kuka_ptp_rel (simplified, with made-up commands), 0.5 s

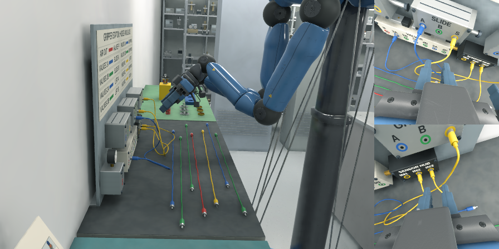R joints 3 -6 118 -3 -67 4, 543 -252 147, 70 -8 -71, -12 -99 0, 23. L joints -45 15 106 -36 -91 45, 530 -55 220, 70 13 -71, 18 -98 0, 23. Torso joints 782. Base. Camera 509 1245 529, -5 -96 -29, -100 4 5

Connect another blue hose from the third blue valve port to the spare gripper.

R: PTP_REL {A1 -5.44, A2 -1.46, A3 1.54, A4 -17.33, A5 -4.68, A6 23.42}
L: PTP_REL {A1 7.06, A2 -7.22, A3 3.86, A4 -5.08, A5 -3.35, A6 9.57}
